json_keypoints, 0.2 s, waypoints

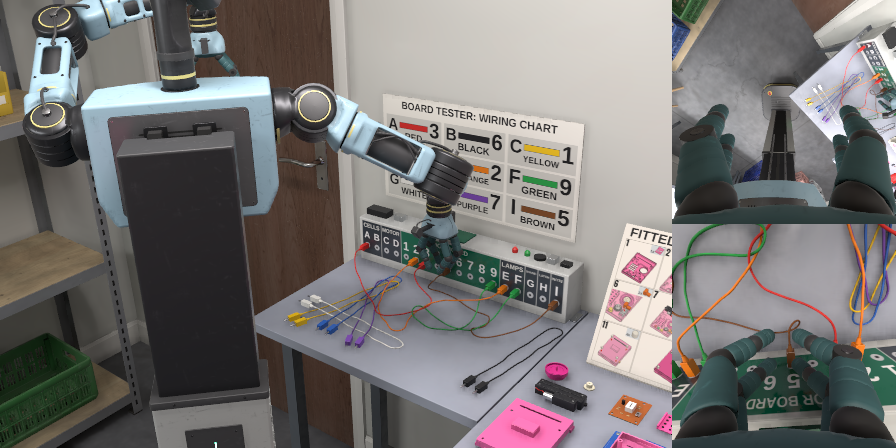R 307 -534 87, 0 -1 -100, 80 60 0, 17, tips 19 -17 131, 19 16 131, -19 16 131, -19 -16 131. L 411 -32 530, 0 0 -100, 0 -100 0, 112, tips 19 66 131, 19 -66 131, -19 -66 131, -19 66 131. Base. Camera -1314 -152 936, 91 -8 -40, -11 -99 -5
{"right": {"points": [306.7, -533.4, 206.8, 292.4, -545.3, 86.8, 321.9, -523.2, 86.7], "thumb": [18.7, -16.9, 130.9], "index": [18.6, 16.1, 131.2], "middle": [-18.6, 16.5, 130.7], "ring": [-18.6, -16.5, 131.0]}, "left": {"points": [411.7, -32.3, 649.9, 411.3, -97.8, 529.7, 411.3, 33.9, 530.1], "thumb": [18.6, 66.1, 131.0], "index": [18.6, -66.1, 131.0], "middle": [-18.6, -66.1, 131.0], "ring": [-18.6, 66.1, 131.0]}, "base": [0.0, 0.0, 0.000]}

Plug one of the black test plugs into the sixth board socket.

{"right": {"points": [271.2, -525.0, 207.5, 253.6, -531.3, 87.6, 289.0, -520.1, 87.5], "thumb": [18.7, -16.6, 131.1], "index": [18.6, 16.5, 131.3], "middle": [-18.6, 16.9, 130.7], "ring": [-18.6, -16.8, 131.0]}, "left": {"points": [411.0, -31.9, 650.1, 410.7, -97.5, 530.0, 410.7, 34.2, 530.3]}, "base": [0.2, -0.2, 0.000]}
